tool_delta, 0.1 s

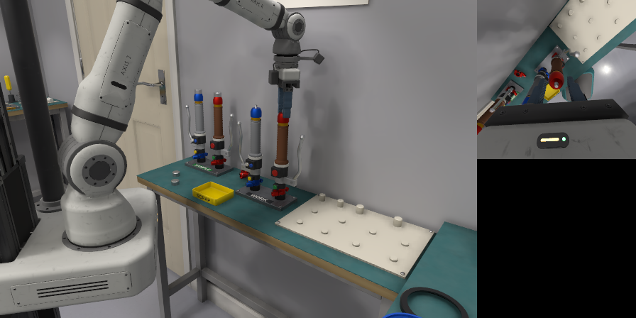R 128 220 976, -1 100 1, 14 1 -99, 43. Camera 499, 0 35 94, 100 0 0

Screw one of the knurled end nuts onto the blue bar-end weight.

R491497474499499494497
